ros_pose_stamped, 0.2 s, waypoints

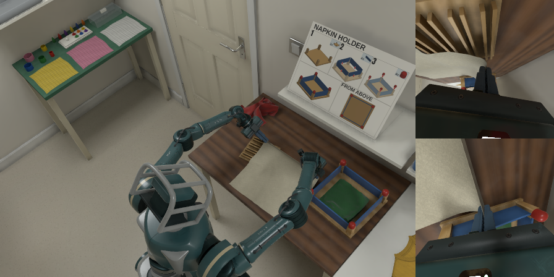R 682 -159 824, 30 0 -95, 95 0 30, 2. L 676 151 834, 21 -70 -69, 95 -1 30, 2. Base. Camera -168 -657 2369, 33 53 -78, 73 -67 -14
right_pose: {position: {x: 0.6823, y: -0.1587, z: 0.8243}, orientation: {x: 0.699, y: 0.699, z: 0.107, w: 0.109}}
right_gripper: {position: 0.0018}
left_pose: {position: {x: 0.6759, y: 0.1506, z: 0.8343}, orientation: {x: 0.691, y: 0.604, z: -0.163, w: 0.361}}
left_gripper: {position: 0.0019}
base: {forward: 0.0000, left: 0.0000, turn_left: 0.000}

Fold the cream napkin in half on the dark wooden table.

right_pose: {position: {x: 0.6675, y: -0.1605, z: 0.8391}, orientation: {x: 0.701, y: 0.697, z: 0.106, w: 0.106}}
right_gripper: {position: 0.0000}
left_pose: {position: {x: 0.6593, y: 0.1507, z: 0.8490}, orientation: {x: 0.691, y: 0.605, z: -0.162, w: 0.361}}
left_gripper: {position: 0.0000}
base: {forward: 0.0007, left: 0.0000, turn_left: 0.000}
